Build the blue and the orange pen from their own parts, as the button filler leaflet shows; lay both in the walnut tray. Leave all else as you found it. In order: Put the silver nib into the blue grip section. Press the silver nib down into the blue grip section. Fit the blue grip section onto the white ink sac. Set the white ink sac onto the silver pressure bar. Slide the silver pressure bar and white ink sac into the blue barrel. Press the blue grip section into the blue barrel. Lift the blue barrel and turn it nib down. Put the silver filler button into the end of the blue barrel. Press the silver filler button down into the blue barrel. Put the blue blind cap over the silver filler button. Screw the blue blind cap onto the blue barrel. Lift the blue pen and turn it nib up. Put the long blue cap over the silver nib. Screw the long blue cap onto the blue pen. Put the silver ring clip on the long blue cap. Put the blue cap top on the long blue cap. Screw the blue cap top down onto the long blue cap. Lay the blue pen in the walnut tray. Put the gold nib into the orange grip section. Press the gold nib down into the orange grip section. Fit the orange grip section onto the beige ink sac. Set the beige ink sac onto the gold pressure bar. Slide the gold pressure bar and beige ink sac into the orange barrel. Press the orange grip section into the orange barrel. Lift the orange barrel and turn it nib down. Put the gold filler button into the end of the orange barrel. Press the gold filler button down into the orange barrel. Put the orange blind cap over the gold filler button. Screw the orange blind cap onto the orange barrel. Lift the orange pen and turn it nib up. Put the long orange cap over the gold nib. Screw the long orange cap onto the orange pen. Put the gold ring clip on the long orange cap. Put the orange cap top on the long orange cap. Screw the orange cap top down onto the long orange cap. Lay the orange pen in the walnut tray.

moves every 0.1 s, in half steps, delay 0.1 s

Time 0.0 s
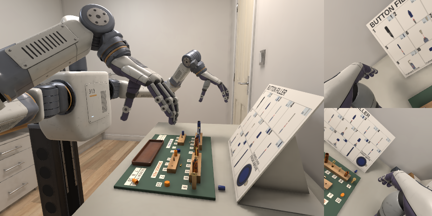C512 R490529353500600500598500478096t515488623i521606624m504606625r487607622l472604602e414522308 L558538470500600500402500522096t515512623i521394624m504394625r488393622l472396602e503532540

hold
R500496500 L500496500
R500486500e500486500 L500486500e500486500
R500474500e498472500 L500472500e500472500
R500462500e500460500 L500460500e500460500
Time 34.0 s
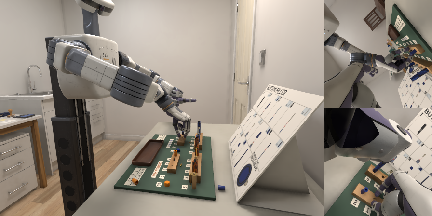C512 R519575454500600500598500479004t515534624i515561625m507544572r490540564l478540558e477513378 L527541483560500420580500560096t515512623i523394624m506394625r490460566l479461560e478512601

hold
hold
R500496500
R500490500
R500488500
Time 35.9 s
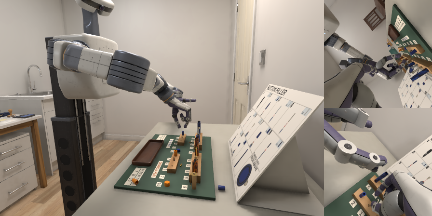C512 R520564457503600499598497518005t515533624i516561626m507544574r490540566l478539559e476502372 L527541483560500420580500560096t515512623i523394624m506394625r490460566l479461560e478512601

R504506527503452496500
R504508517502474498500
hold
hold
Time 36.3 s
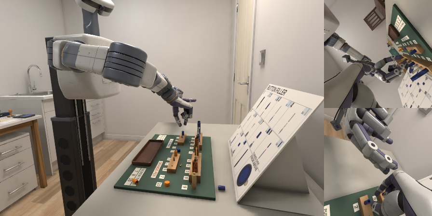C512 R521564463507600502585493552005t515533624i516561626m507544574r490540566l478539559e475499370 L527541483560500420580500560096t515512623i523394624m506394625r490460566l479461560e478512601

R500500500500500500500
R500500500
R500500500502500500500
R500502500508500499500
R500500498514500500500
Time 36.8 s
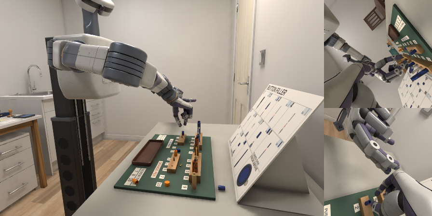C512 R521564463507600503584492553005t515533624i516561626m507544574r490540566l478539559e474500369 L527541483560500420580500560096t515512623i523394624m506394625r490460566l479461560e478512601

R498500498516500500500
R498500498514500500500
R500502500510500499500
R502500500
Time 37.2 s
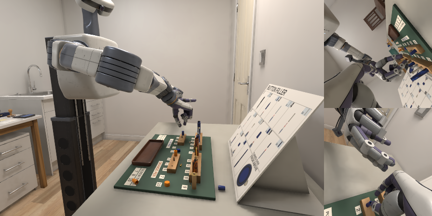C512 R520564463507599513584487553005t515533624i516561626m507544574r490540566l478539559e471503366 L527541483560500420580500560096t515512623i523394624m506394625r490460566l479461560e478512601

hold
hold
R500502500
hold
R500506502
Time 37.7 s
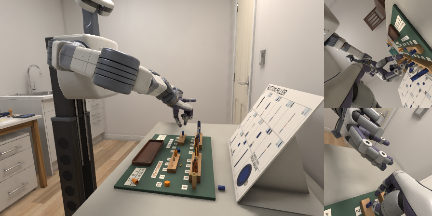C512 R521565463507599515584486552005t515533624i516561626m507544574r490540566l478539559e471503366 L527541483560500420580500560096t515512623i523394624m506394625r490460566l479461560e478512601

R500508502
R500508500
R500506500
hold
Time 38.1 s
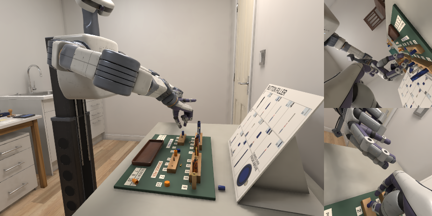C512 R521566464507599515584486552005t515533624i516561626m507544574r490540566l478539559e471504366 L527541483560500420580500560096t515512623i523394624m506394625r490460566l479461560e478512601

hold
R500500500
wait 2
R500504500e502496500
R500508500
R500508500
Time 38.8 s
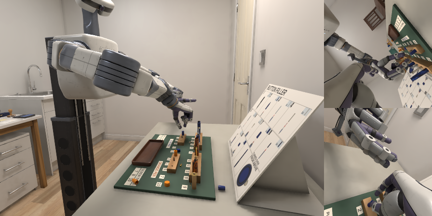C512 R521567464507599515584486552005t515533624i516561626m507544574r490540566l478539559e471504366 L527541483560500420580500560096t515512623i523394624m506394625r490460566l479461560e478512601

R500510500t500494501i499505500
hold
hold
Ri500502500
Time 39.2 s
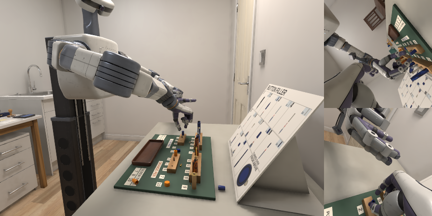C512 R521568464507599515584486552013t515528625i515566626m507544574r490540566l478539559e471505366 L527541483560500420580500560096t515512623i523394624m506394625r490460566l479461560e478512601

hold
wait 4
R504494503491500505500
R507486505482500510500
R518482513478500509500
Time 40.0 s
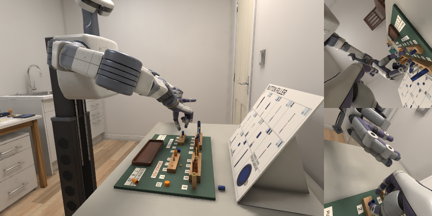C512 R521567464504600509584492553013t515527625i515566626m507544574r490540566l478539559e474502369 L527541482560500420580500560096t515512623i523394624m506394625r490460566l479461560e478512601

R524484516483500508500
R522488513489498505500
R513496506
R506500501
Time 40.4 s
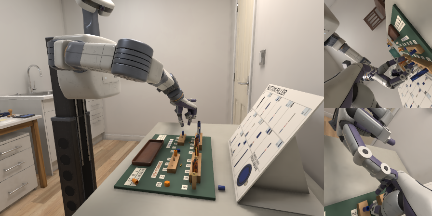C512 R525565466500600500584500554013t515527625i515566626m507544574r490540566l478539559e480497375 L527541483560500420580500560096t515512623i523394624m506394625r490460566l479461560e478512601

hold
hold
hold
R500504500
R498508500
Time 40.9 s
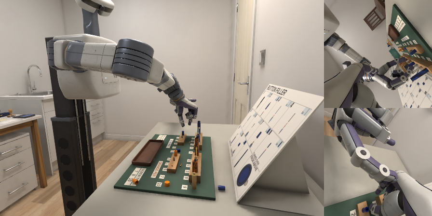C512 R526565466500600500584500554013t515527625i515566626m507544574r490540566l478539559e480497375 L527541483560500420580500560096t515512623i523394624m506394625r490460566l479461560e478512601

R498512500
R498512500
R500510500
R500508500
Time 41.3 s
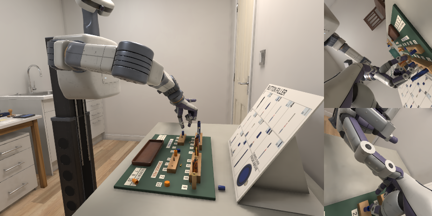C512 R525567466500600500584500554013t515527625i515566626m507544574r490540566l478539559e479498375 L527541483560500420580500560096t515512623i523394624m506394625r490460566l479461560e478512601

hold
hold
hold
R500494500e504486503
R502490500e504486503
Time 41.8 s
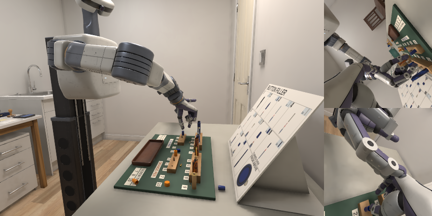C512 R525568466500600500584500554013t515527625i515566626m507544574r490540566l478539559e480498376 L527541483560500420580500560096t515512623i523394624m506394625r490460566l479461560e478512601

R502486500
R500488500
R500492500
hold
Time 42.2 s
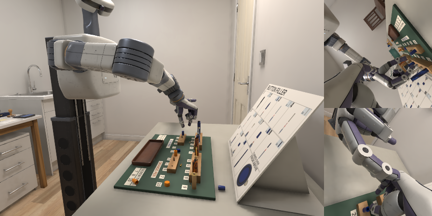C512 R525565466500600500584500554013t515527625i515566626m507544574r490540566l478539559e480496375 L527541483560500420580500560096t515512623i523394624m506394625r490460566l479461560e478512601

hold
R500502500
R498506500
R498510498
R500510498
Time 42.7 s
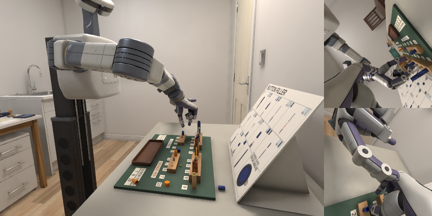C512 R525566466500600500584500554013t515527625i515566626m507544574r490540566l478539559e480497375 L527541483560500420580500560096t515512623i523394624m506394625r490460566l479461560e478512601

R500510498
hold
R500504500
hold
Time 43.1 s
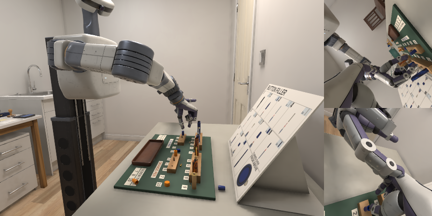C512 R525568466500600500584500554013t515527625i515566626m507544574r490540566l478539559e479498375 L527541483560500420580500560096t515512623i523394624m506394625r490460566l479461560e478512601

hold
hold
R500494500
R500488500
R500486500
